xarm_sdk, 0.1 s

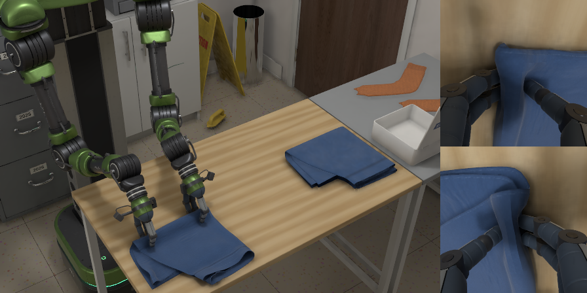R 639 -135 803, 23 1 -97, -97 5 -23, 16, tips 0 -19 146, 12 13 147, -12 15 147. L 636 43 802, 22 -1 -97, 97 6 22, 18, tips 0 19 146, 12 -15 148, -12 -15 148. Base. Camera 1819 -650 2158, -66 43 -62, 55 83 -1
right.set_servo_cartesian([638.7, -134.5, 802.8, -166.9, 1.0, -92.6])
right.set_gripper_position(106)
right.move_thumb(0.0, -18.8, 145.9)
right.move_index(11.5, 12.8, 147.2)
right.move_middle(-11.5, 15.4, 147.1)
left.set_servo_cartesian([636.1, 43.4, 802.1, 167.0, 1.3, 93.0])
left.set_gripper_position(119)
left.move_thumb(0.0, 19.4, 146.0)
left.move_index(11.5, -15.4, 147.7)
left.move_middle(-11.5, -15.1, 147.7)
base.move(0.0, 0.0, 0.0)

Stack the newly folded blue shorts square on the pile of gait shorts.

right.set_servo_cartesian([640.3, -134.6, 802.4, -165.7, 1.2, -92.6])
right.set_gripper_position(0)
right.move_thumb(0.0, -17.8, 144.9)
right.move_index(11.5, 5.8, 146.2)
right.move_middle(-11.5, 9.8, 146.2)
left.set_servo_cartesian([637.7, 44.0, 801.5, 165.5, 1.3, 92.9])
left.set_gripper_position(18)
left.move_thumb(0.0, 19.3, 144.8)
left.move_index(11.5, -8.3, 146.6)
left.move_middle(-11.5, -7.1, 146.7)
base.move(0.0, -0.1, 0.0)
